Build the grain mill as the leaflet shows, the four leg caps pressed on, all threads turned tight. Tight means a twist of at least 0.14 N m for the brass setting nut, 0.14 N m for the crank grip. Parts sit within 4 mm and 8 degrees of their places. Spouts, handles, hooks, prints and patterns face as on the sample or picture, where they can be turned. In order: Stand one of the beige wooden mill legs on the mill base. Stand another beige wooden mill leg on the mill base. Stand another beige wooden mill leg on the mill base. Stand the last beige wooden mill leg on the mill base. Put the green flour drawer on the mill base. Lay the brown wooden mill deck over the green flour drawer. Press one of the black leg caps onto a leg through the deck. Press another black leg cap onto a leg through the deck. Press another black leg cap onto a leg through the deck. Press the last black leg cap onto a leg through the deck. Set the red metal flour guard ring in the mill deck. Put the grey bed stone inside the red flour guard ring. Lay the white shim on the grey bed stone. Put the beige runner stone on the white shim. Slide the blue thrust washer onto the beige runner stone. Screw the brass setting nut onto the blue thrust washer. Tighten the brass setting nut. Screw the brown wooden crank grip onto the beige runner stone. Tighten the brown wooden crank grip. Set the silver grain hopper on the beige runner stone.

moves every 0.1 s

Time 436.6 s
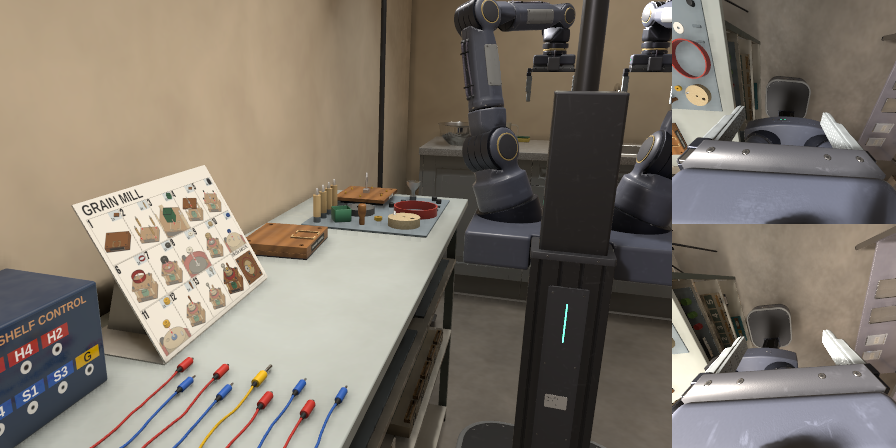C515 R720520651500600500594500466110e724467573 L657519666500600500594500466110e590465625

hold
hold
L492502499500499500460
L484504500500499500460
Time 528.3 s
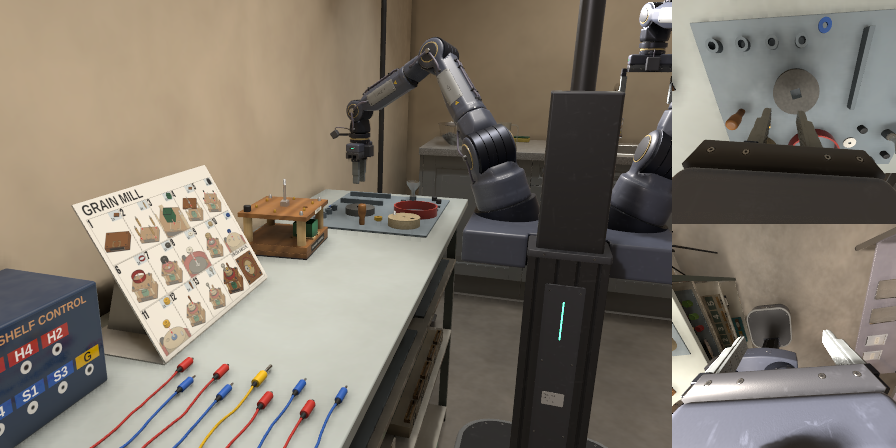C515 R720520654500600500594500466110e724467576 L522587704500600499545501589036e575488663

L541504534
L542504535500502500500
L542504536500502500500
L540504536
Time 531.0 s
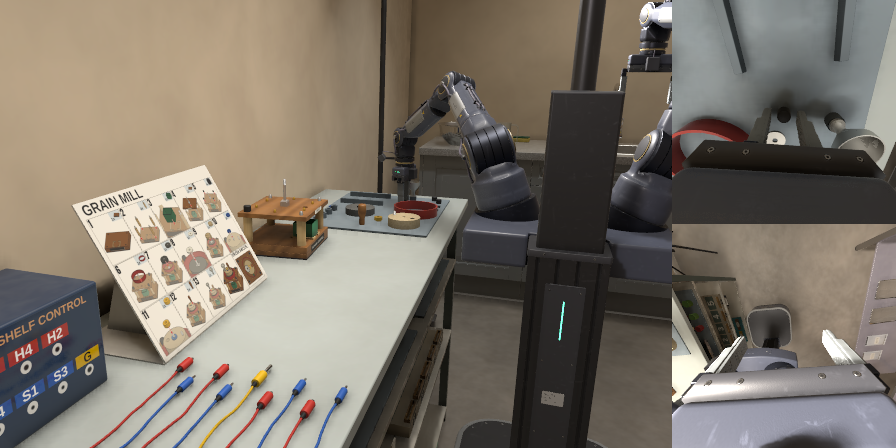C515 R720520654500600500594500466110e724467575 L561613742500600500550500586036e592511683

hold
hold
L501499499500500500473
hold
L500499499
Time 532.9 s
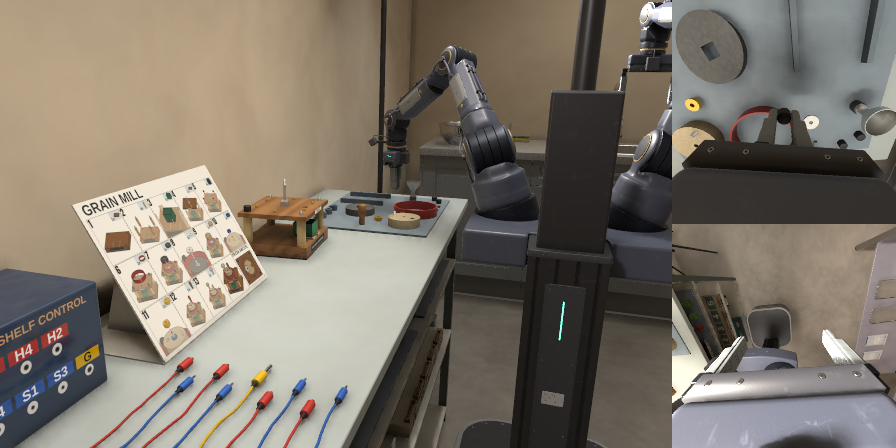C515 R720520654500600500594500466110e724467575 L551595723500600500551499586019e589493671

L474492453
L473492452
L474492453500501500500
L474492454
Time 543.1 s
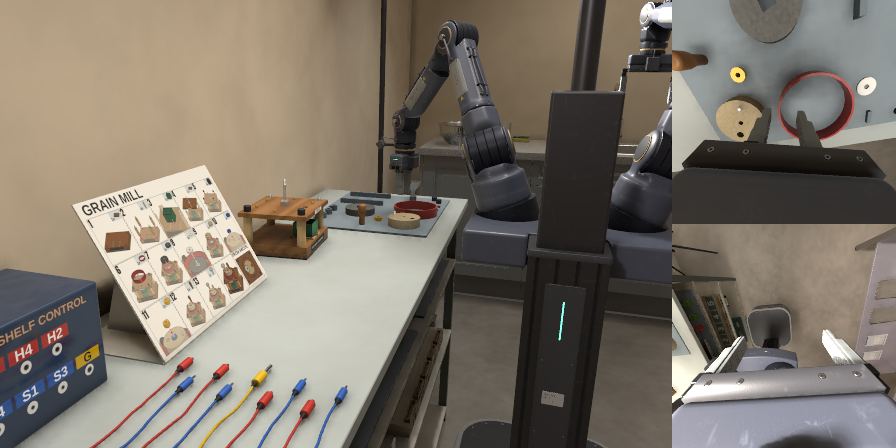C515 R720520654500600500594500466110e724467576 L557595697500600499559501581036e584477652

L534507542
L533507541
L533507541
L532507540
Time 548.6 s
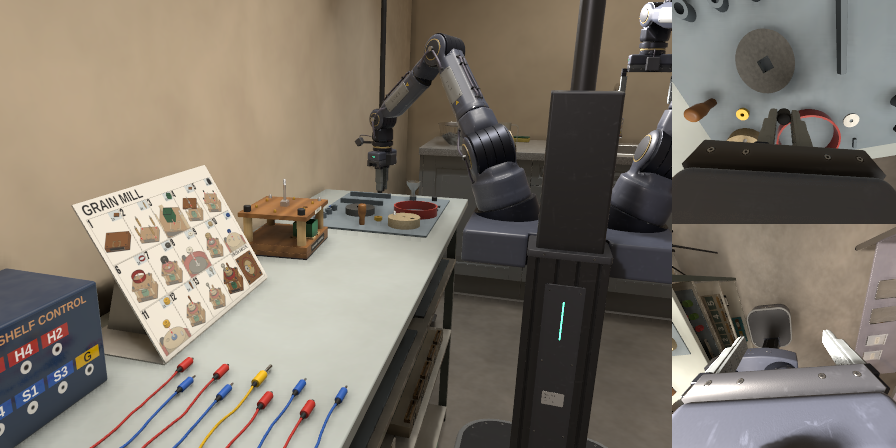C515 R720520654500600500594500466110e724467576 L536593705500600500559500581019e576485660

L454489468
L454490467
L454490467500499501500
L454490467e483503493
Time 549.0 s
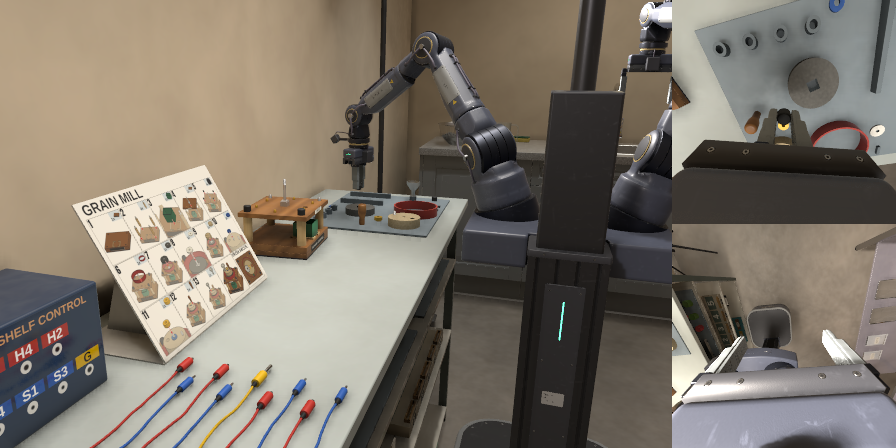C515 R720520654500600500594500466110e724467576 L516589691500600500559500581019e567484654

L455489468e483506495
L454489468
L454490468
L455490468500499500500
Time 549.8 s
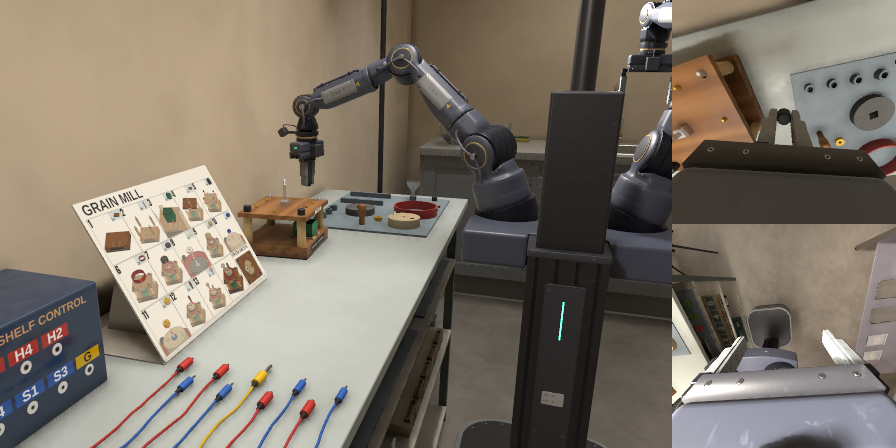C515 R720520654500600500594500466110e724467576 L476581664500600500558500582019e548494649

L454490467500499501500
L457490469
L462492472
L469496477
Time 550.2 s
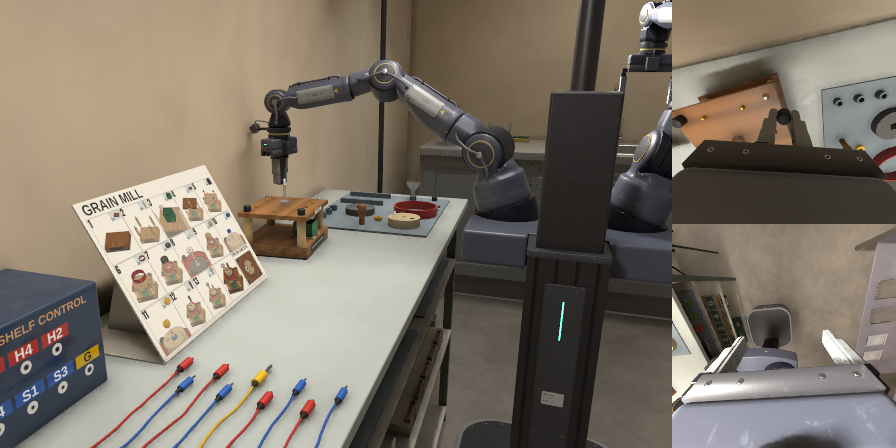C515 R720520654500600500594500466110e724467576 L458577651500600499557500582019e534505642

L481503485
L492508493
L498507498
L500502499
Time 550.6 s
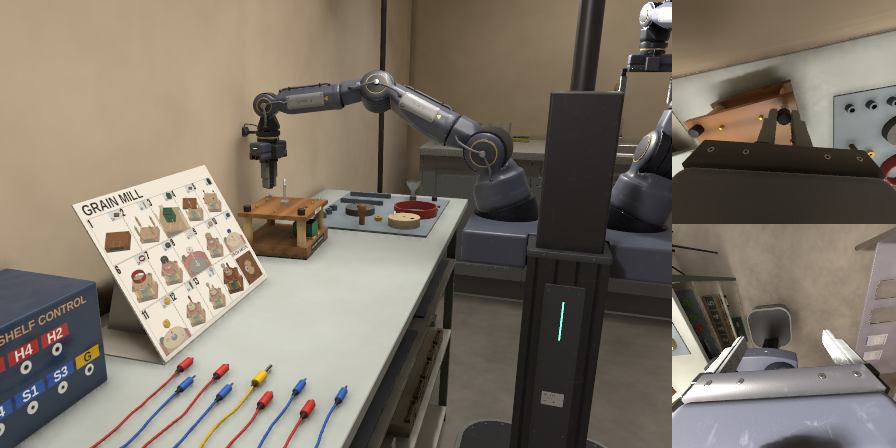C515 R720520654500600500594500466110e724467576 L452580647500600500557501582019e530511639

hold
hold
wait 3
L502498499
hold
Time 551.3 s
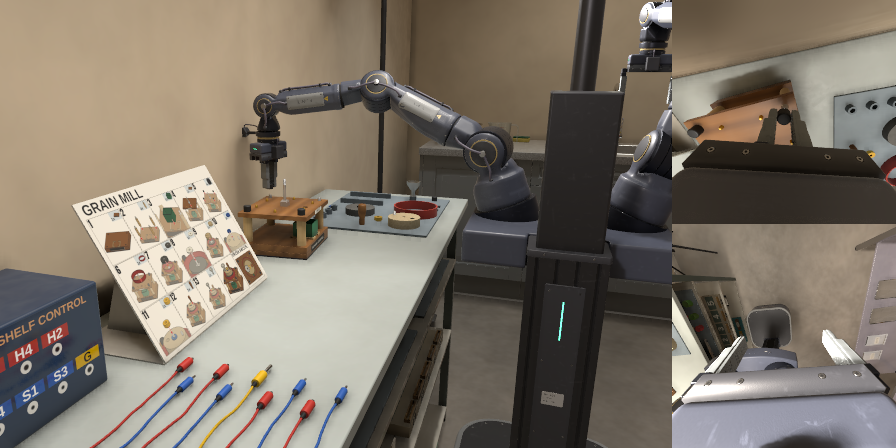C515 R720520654500600500594500466110e724467576 L452580647500600500557501582019e530511639

hold
hold
L500503500
L501506500
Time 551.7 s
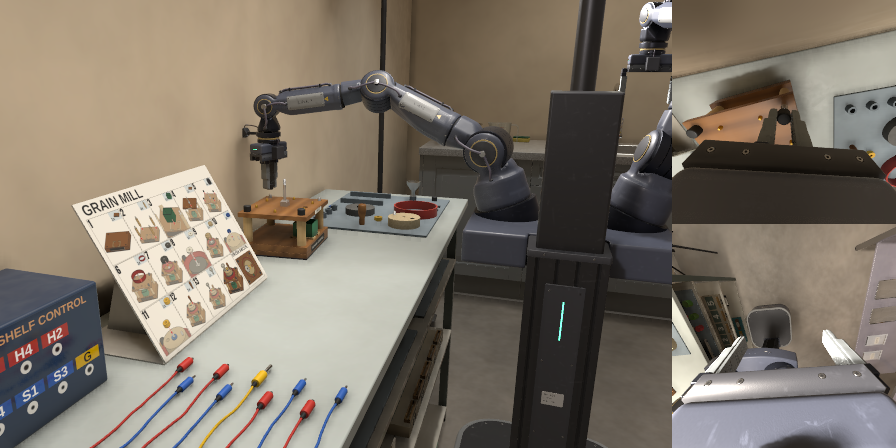C515 R720520654500600500594500466110e724467576 L452581648500600499557501582019e530511640

L501508499
L501508499501500500500
L500507499
L500505498
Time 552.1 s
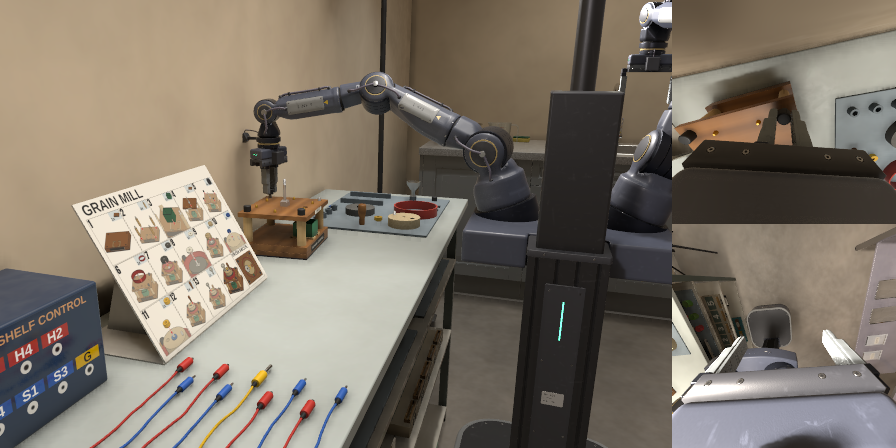C515 R720520654500600500594500466110e724467576 L452584647500600500557500582019e529512640

L501504499
L501503499
hold
L501500499
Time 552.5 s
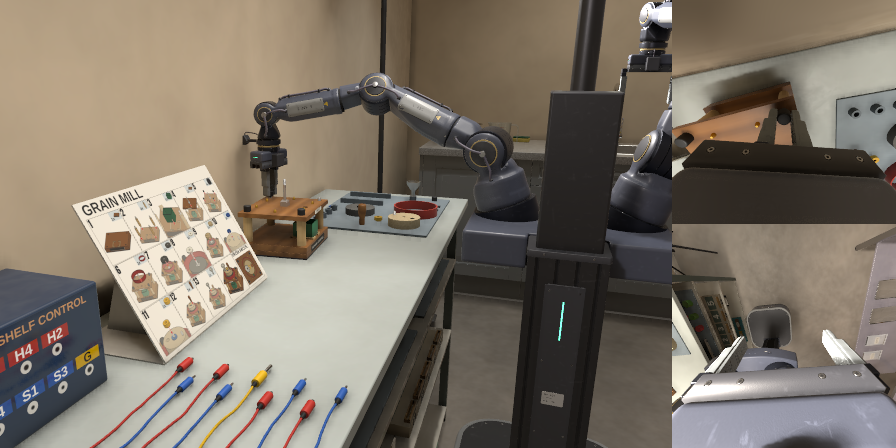C515 R720520654500600500594500466110e724467576 L452586648500600500557500582019e529513640

hold
hold
L500503499
L500507499
L501509499
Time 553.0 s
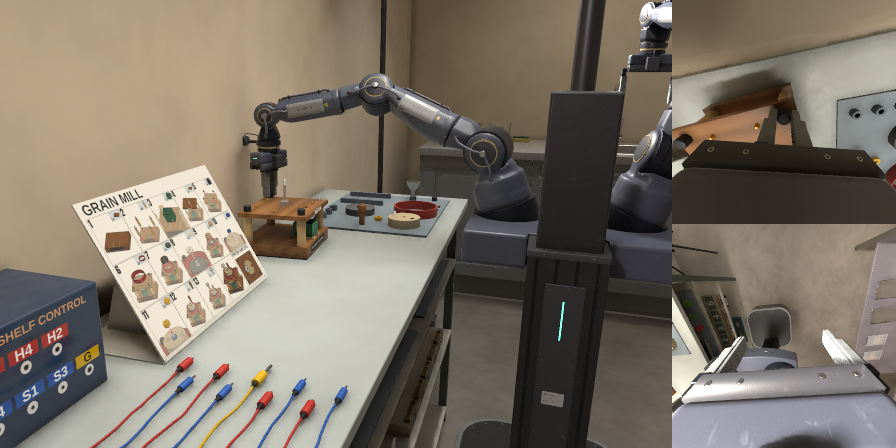C515 R720519654500600500594500466110e724467576 L452586648500600500557500582019e529513640

L501512499
L501513499
hold
hold
L501507498
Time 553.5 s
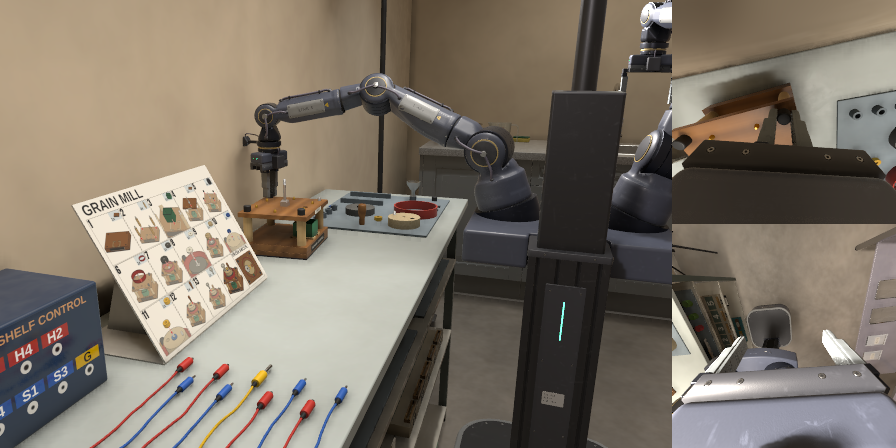C515 R720520654500600500594500466110e724467576 L452587648499600501557500582019e529513640

L501502498
L501500499
L501498499
hold
hold
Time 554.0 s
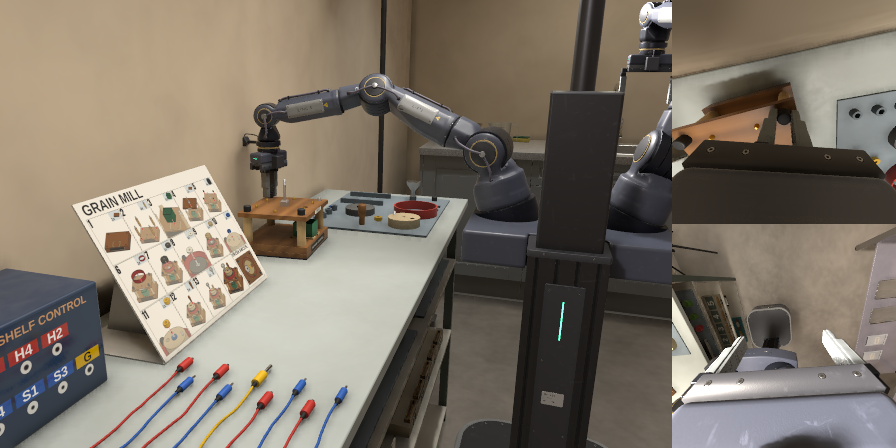C515 R720519654500600500594500466110e724467576 L452587648500600500557500582019e529513640

hold
hold
L501498499500500500513
hold
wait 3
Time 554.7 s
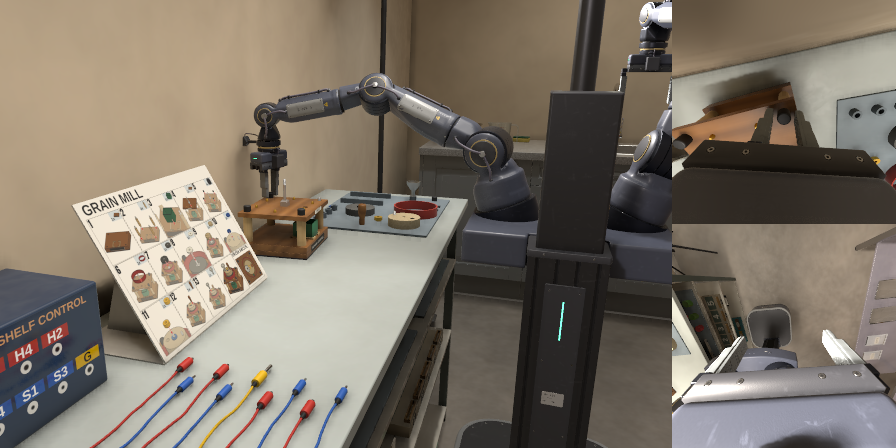C515 R720519654500600500594500466110e724467576 L452586648500600500557500582030e529513640

hold
hold
hold
L501492499
L503485500500500500504
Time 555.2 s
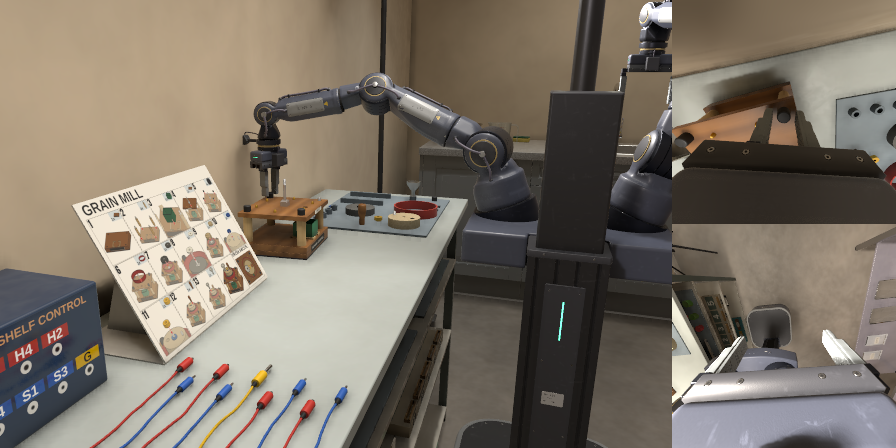C515 R720519654500600500594500466110e724467576 L452584648500600500557500582032e529513640

L510481505
L519483512
L530489520500499500500
L540497526e531471519
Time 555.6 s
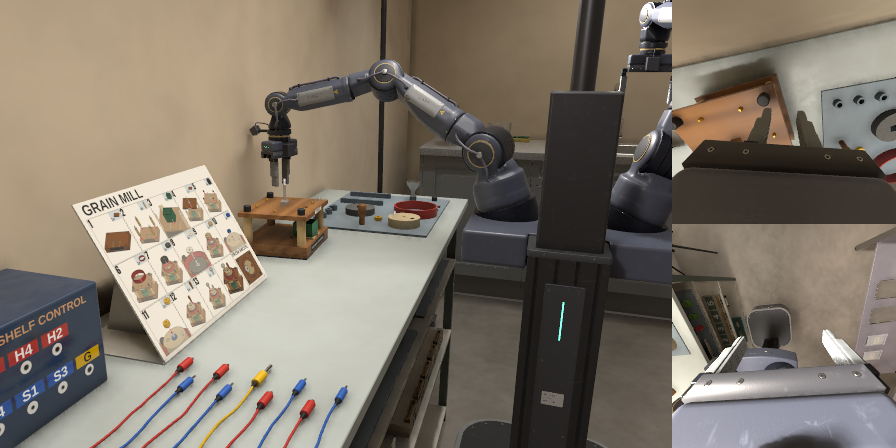C515 R720519654500600500594500466110e724467576 L462579654500600500556500583036e536504643

L546503529
L547506528
L547507527500499500500
L546507526
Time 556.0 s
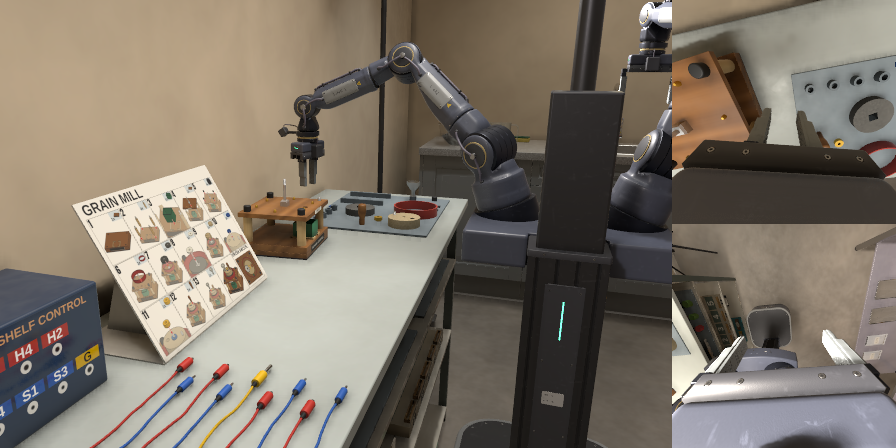C515 R720520654500600500594500466110e724467576 L482582667499600500555500583036e550492649

L548507526
L548507525500499499500
L548507526
L548507526
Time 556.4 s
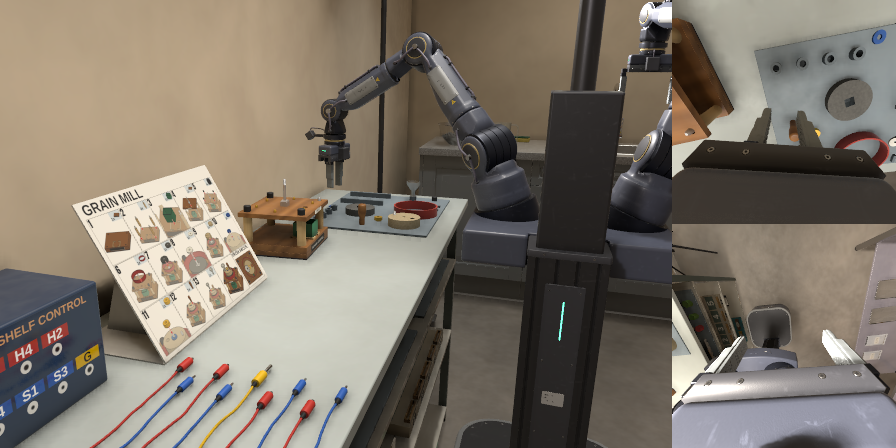C515 R720520654500600500594500466110e724467576 L502586679500600500555500584036e561485651

L549508526500499500500
L547507525
L547507526
L547507526
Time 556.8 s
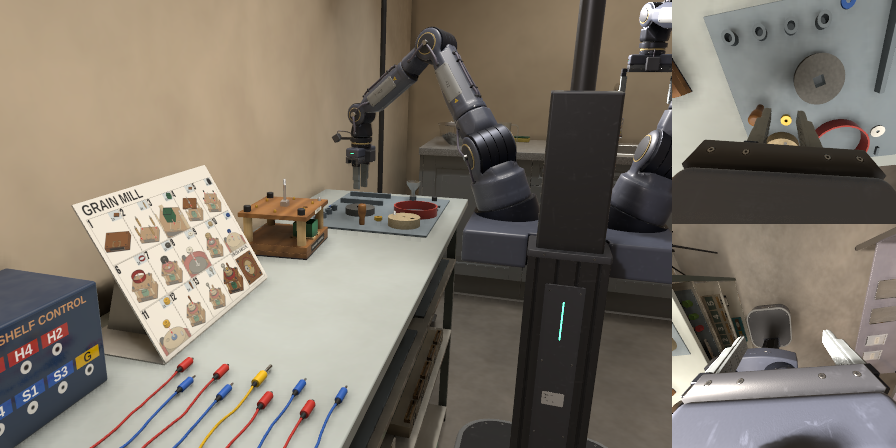C515 R720520654500600500594500466110e724467576 L523589691500600500554500584036e570481652

L546508526
L546507527500499500500e522501513
L546507529e524503515
L545507529
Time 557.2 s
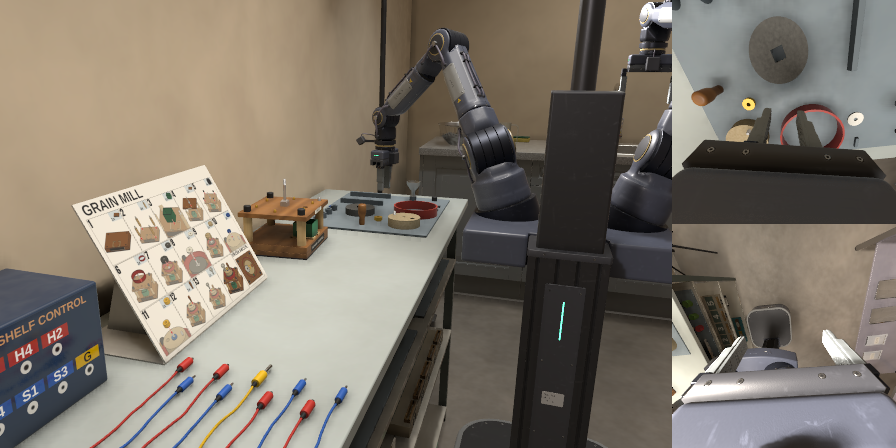C515 R720520654500600500594500466110e724467576 L542593703499600500553501585036e579482657

L544508530501499499500
L542508531
L542507533
L541507534500499500500
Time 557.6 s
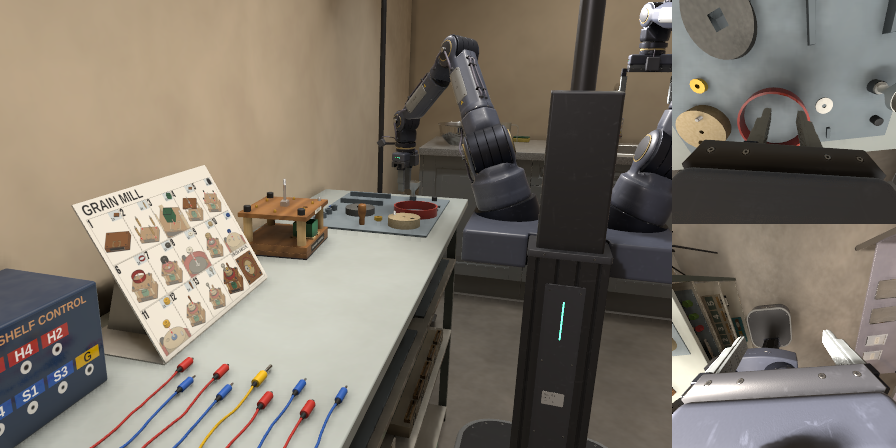C515 R720520654500600500594500466110e724467576 L561596718500600500552500585036e588485664

L540507536
L538507537
L536507538
L535508540
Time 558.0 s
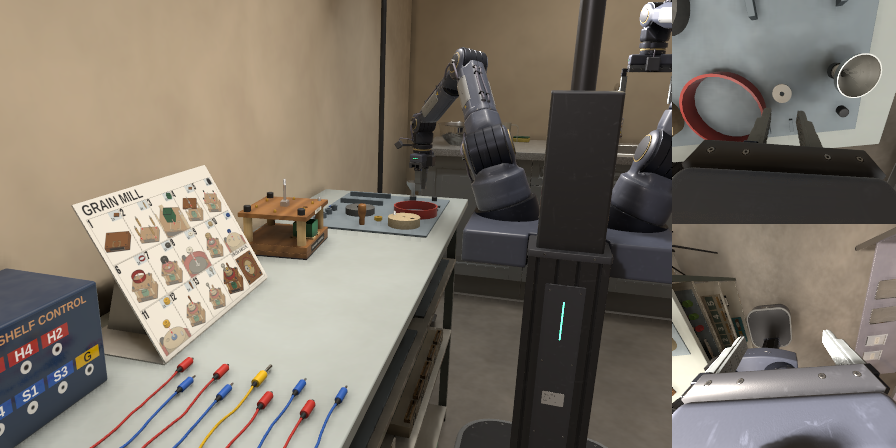C515 R720520654500600500594500466110e724467575 L577600734500600500551500586036e598494673

L533508542501499500500
L531507543
L527507539
L522509531
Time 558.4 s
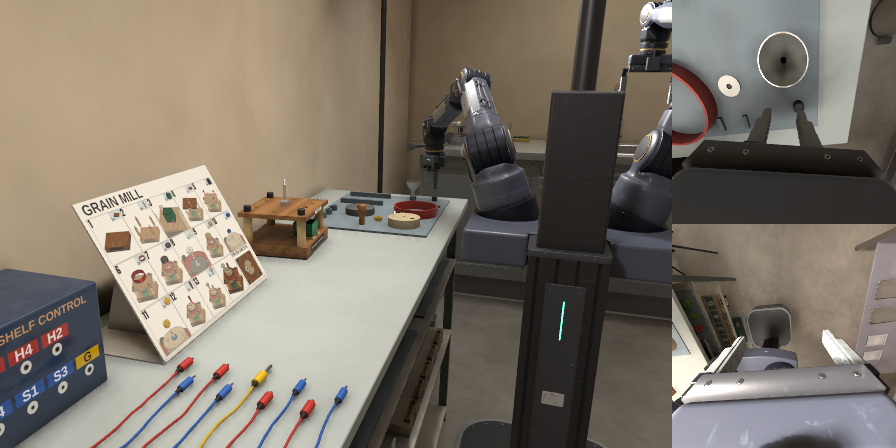C515 R720520654500600500594500466110e724467575 L588603750500600500551500586036e604508682

L513511519500499500500
L505511508
L500507502
hold
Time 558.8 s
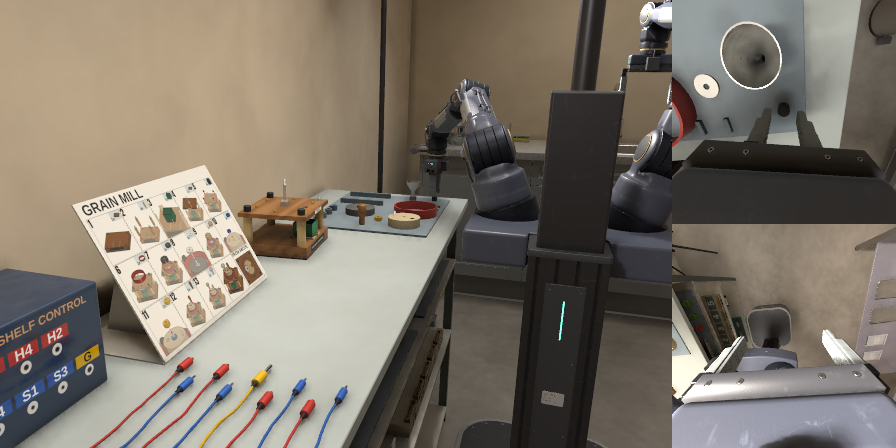C515 R720520654500600500594500466110e724467575 L592608756500600499550501587036e605516685

hold
hold
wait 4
L500502498
L500506498
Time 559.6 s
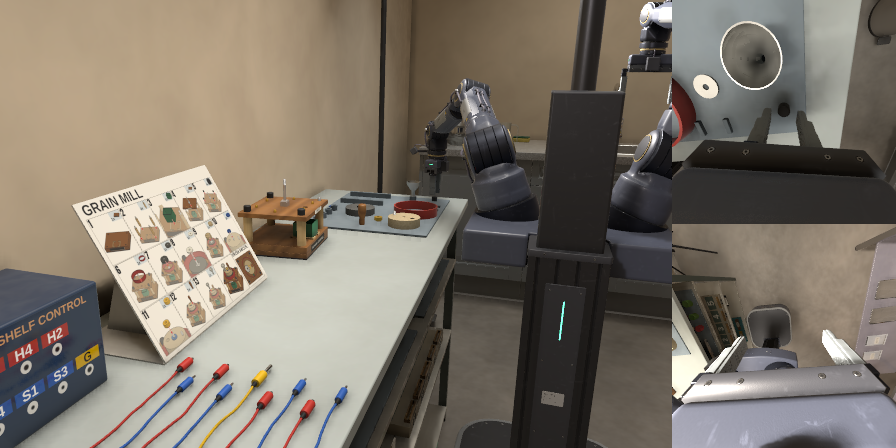C515 R720520654500600500594500466110e724467575 L592608756500600500550500587036e605516685

L500509498
L500511499
L500510499
L500508499
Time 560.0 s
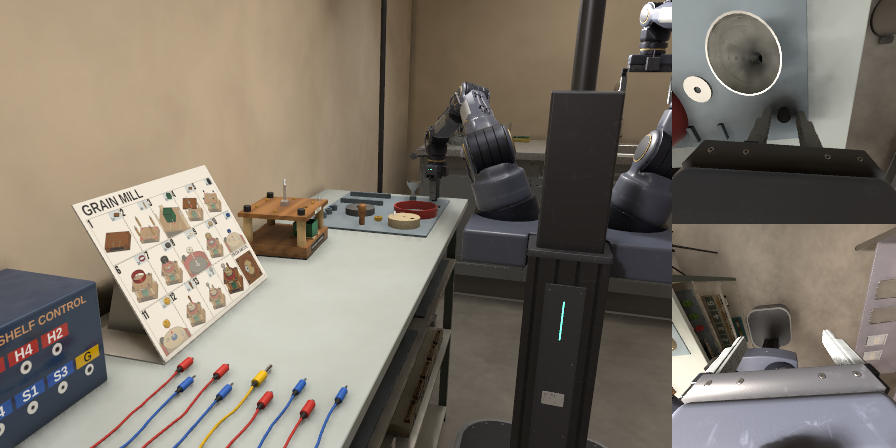C515 R720520654500600500594500466110e724467575 L592613756500600500550501587036e605519686

hold
hold
L500499499501500500473
hold
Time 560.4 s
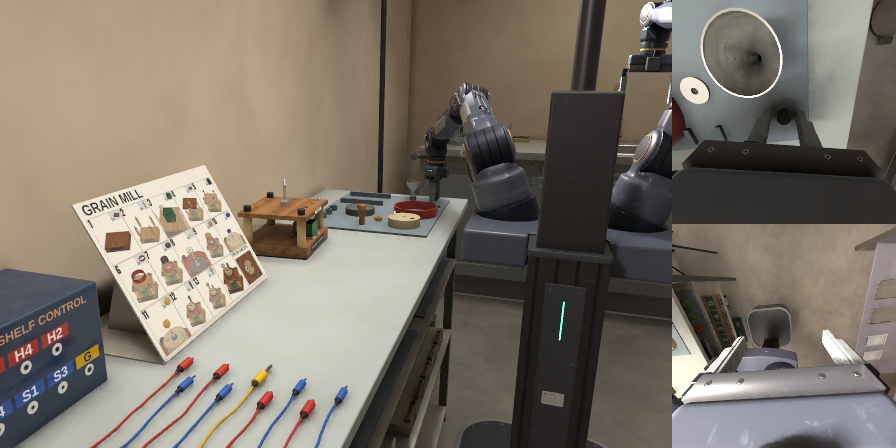C515 R720520654500600500594500466110e724467575 L592614756500600500550500587034e605519686

hold
hold
hold
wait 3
L499492498
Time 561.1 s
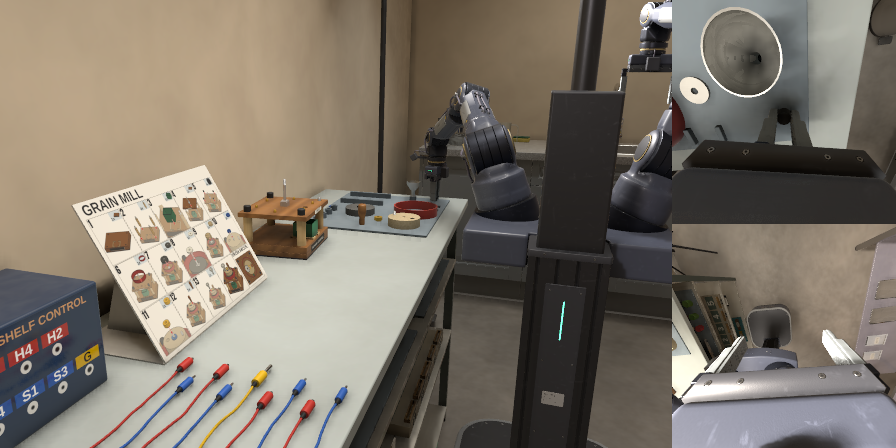C515 R720520654500600500594500466110e724467575 L592614756500600500550500587019e605519686

L497485496
L490478488
L482477477e497472489
L474476469
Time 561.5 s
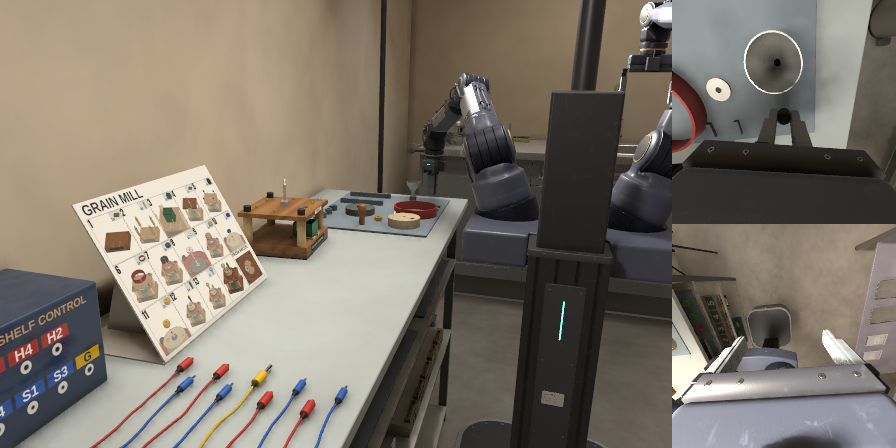C515 R720520654500600500594500466110e724467575 L588606751500600501550500587019e604510683

L468478463499499500500
L466480460
L464483459499499500500
L464486459500499500500
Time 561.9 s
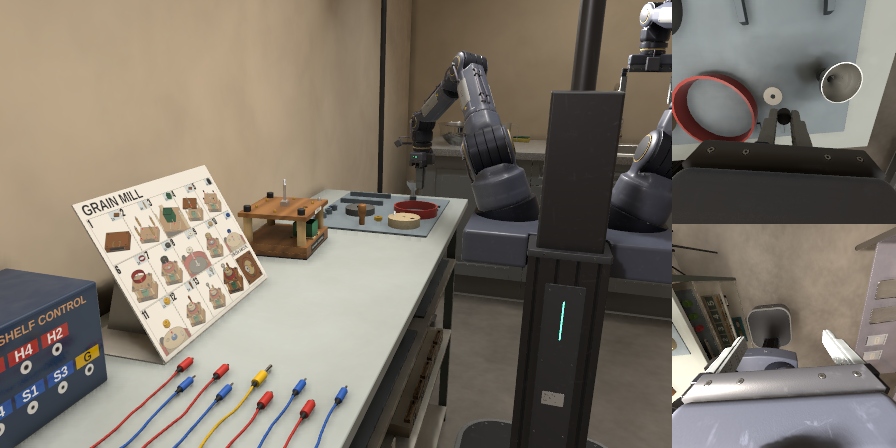C515 R720520654500600500594500466110e724467575 L573597734500600500549500587019e597495674

L464488459500499500500
L464489458
L465490459499499500500
L464490458
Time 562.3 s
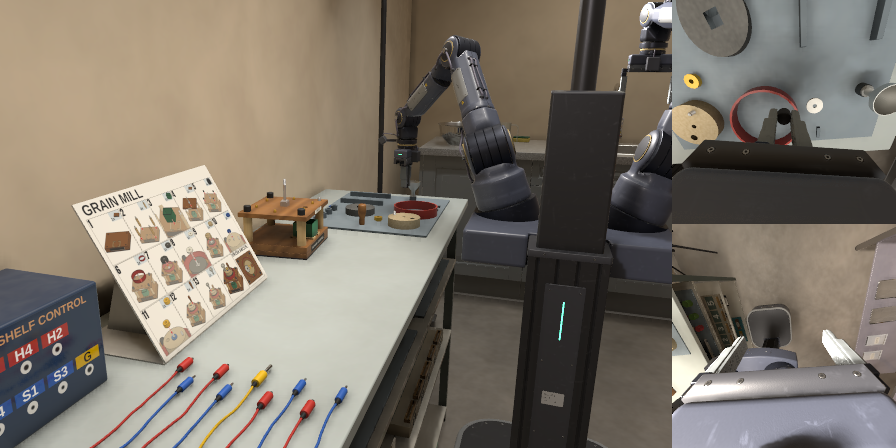C515 R720520654500600500594500466110e724467576 L558593717500600500548500588019e588485664

L464490459500499500500
L463490458
L464490459500499500500
L464491459
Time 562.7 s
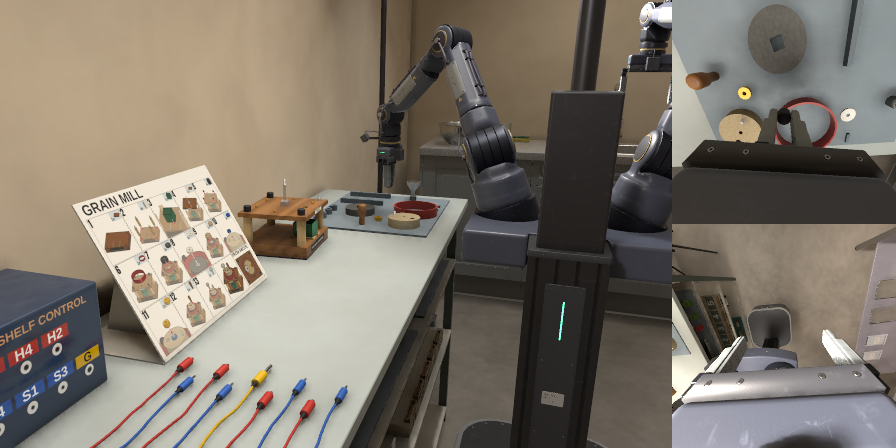C515 R720520654500600500594500466110e724467576 L542589699500600500547499588019e580479654

L465491459
L464490457500499501500
L464490458
L465490459499499500500
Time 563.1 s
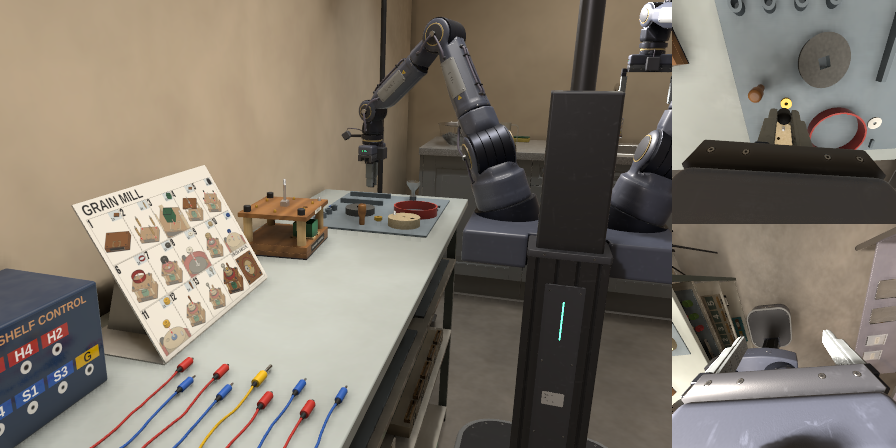C515 R720520654500600500594500466110e724467576 L527585682500600501546500589019e573475644

L465491459
L463490458500499500500
L463490458
L464490459500499500500
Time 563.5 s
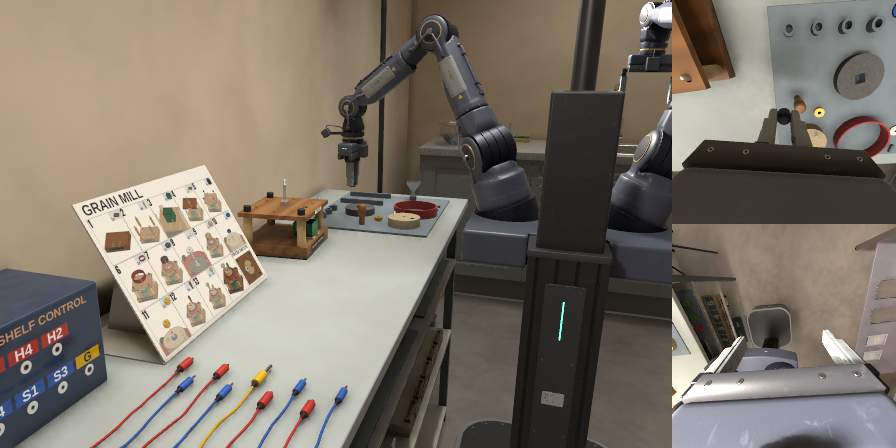C515 R720520654500600500594500466110e724467576 L511581664500600500545500589019e568475639

L464491458
L464491458500499501500
L465491459500498501500
L470493464
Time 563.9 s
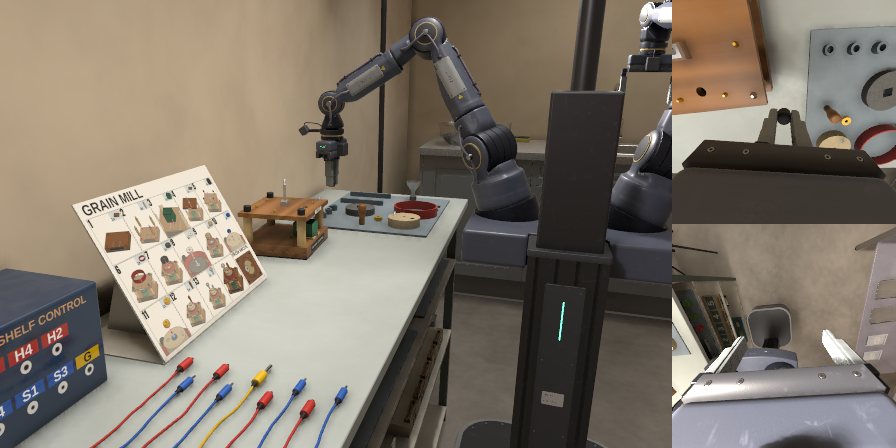C515 R720520654500600500594500466110e724467576 L498578649500600500543500590019e561477638

L477497472e486511505
L485503482
L493508491
L499507497
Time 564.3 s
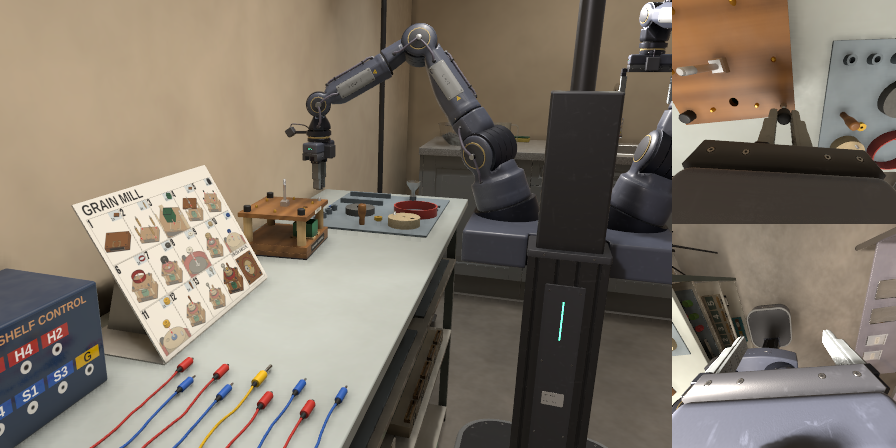C515 R720520654500600500594500466110e724467576 L489579639500600500543500590019e557481640

hold
L501499499
hold
hold
hold
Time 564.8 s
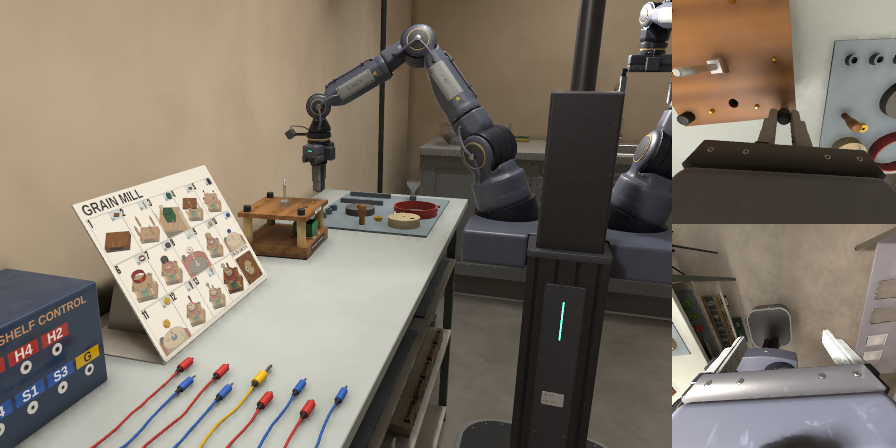C515 R720520654500600500594500466110e724467576 L489580638500600500543500591019e556481640

L501503499
L501506499
L501508499
L501508499
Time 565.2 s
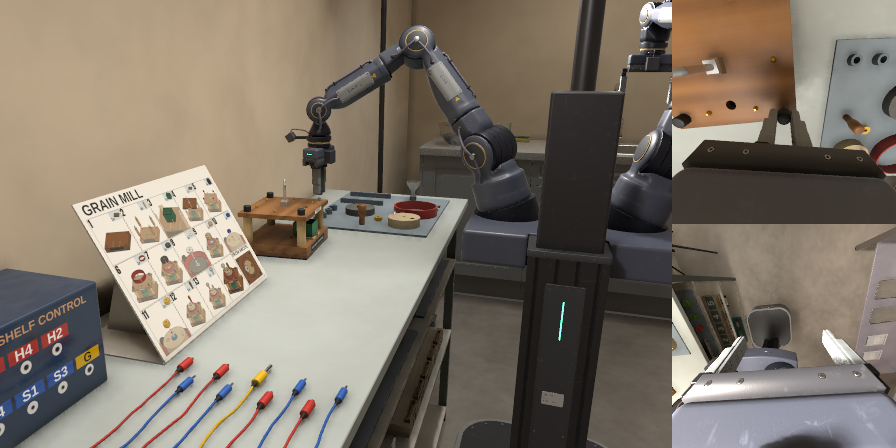C515 R720520654500600500594500466110e724467576 L489582638500600500543500590019e556482641

L501507499
L501505499
L501504499
L501503499
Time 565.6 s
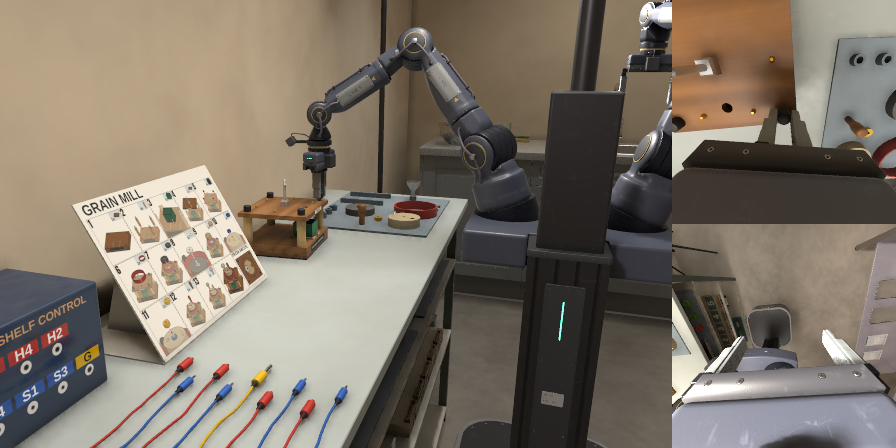C515 R720520654500600500594500466110e724467576 L489585639500600500543500591019e555484641

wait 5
L501500498
hold
hold
hold
L501503499
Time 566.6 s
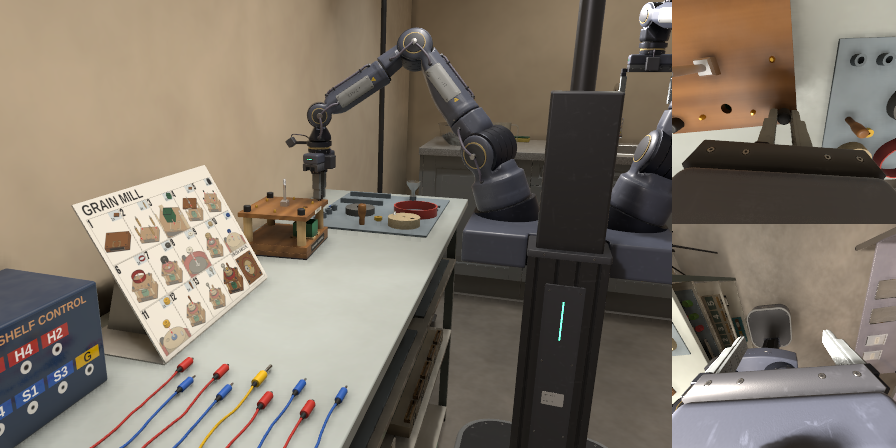C515 R720520654500600500594500466110e724467576 L489586638500600500543500591019e554484642

L501507499
L501510498
L502511498
L502512499
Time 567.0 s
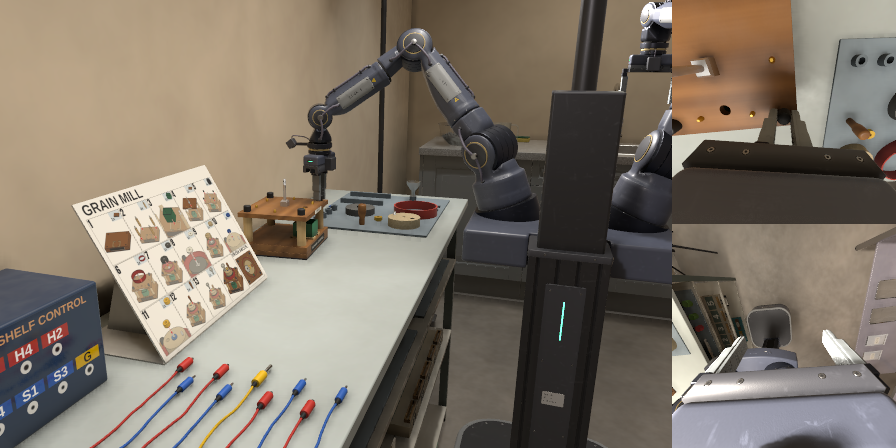C515 R721520654500600500594500466110e724467576 L489587638499600501543500590019e554484642

L502512499
hold
hold
hold
L502506499
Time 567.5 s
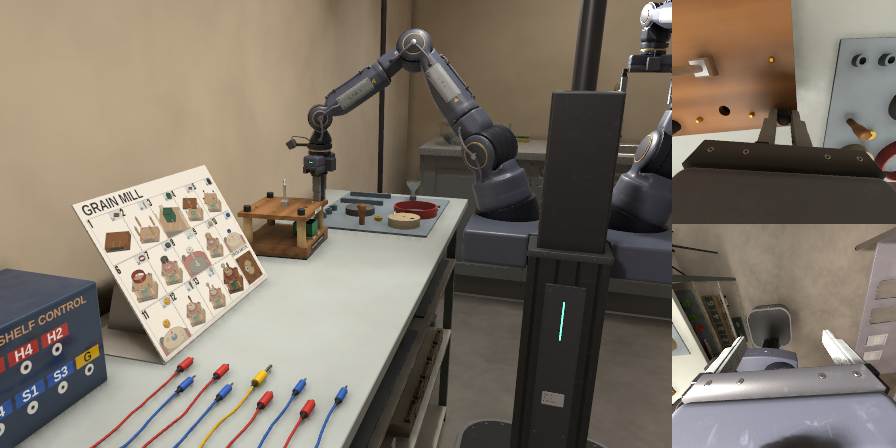C515 R721520654500600500594500466110e724467576 L489587638499600501543500590019e554485642

L502502499
L502500499
L502498499
hold
L501498499
